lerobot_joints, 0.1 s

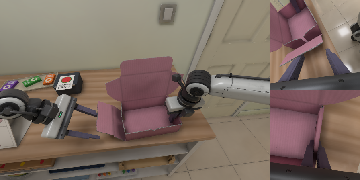R joints 85 38 -99 107 75 -74 -124, 467 -136 17, 16 4 -99, 28 -96 1, 9. L joints 85 82 -104 132 -86 39 -54, 368 174 71, 24 -60 -76, -96 -1 -29, 68. Torso joints 388. Base. Head 6 45. Camera 151 8 500, 71 7 -70, 10 -99 0
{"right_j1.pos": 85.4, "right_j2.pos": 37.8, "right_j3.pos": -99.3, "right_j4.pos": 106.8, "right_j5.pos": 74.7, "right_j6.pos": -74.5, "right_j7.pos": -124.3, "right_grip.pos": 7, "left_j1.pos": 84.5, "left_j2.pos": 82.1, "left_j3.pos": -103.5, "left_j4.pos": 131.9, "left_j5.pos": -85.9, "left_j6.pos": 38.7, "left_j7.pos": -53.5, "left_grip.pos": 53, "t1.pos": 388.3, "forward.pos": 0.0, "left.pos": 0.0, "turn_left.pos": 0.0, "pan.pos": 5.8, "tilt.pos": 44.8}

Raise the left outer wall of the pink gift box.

{"right_j1.pos": 85.5, "right_j2.pos": 37.5, "right_j3.pos": -99.5, "right_j4.pos": 107.0, "right_j5.pos": 74.3, "right_j6.pos": -74.7, "right_j7.pos": -123.9, "right_grip.pos": 0, "left_j1.pos": 86.4, "left_j2.pos": 78.9, "left_j3.pos": -101.7, "left_j4.pos": 132.7, "left_j5.pos": -89.2, "left_j6.pos": 43.0, "left_j7.pos": -56.8, "left_grip.pos": 53, "t1.pos": 388.2, "forward.pos": 0.0, "left.pos": 0.1, "turn_left.pos": 0.0, "pan.pos": 5.7, "tilt.pos": 44.8}
